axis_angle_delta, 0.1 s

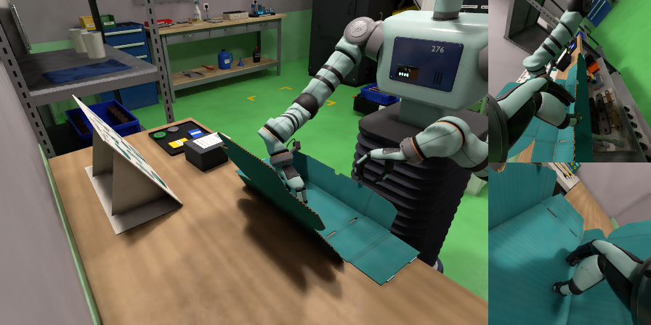R 542 -40 816, 2 2 -100, 20 98 2, 45, tips 13 10 105, 17 68 106, 3 68 106. L 381 72 889, 21 -16 -96, -39 89 -23, 25, tips 13 -23 104, 17 -59 105, 4 -62 105. Base. Camera 1024 427 1355, -48 -71 -52, -81 58 -4

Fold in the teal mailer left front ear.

right position: -0.2 -0.1 -1.6; rotation: 0.99 0.07 -0.12 1.6; gripper: 4.3; thumb: 0.6 0.2 0.1; index: 0.0 0.0 0.0; middle: 0.0 0.0 0.0
left position: -2.1 5.3 -1.9; rotation: 0.79 -0.42 -0.44 4.5; gripper: 3.6; thumb: 0.0 0.9 0.1; index: 0.0 -0.4 0.1; middle: 0.0 -0.2 0.0
base: 0.0 0.0 0.0
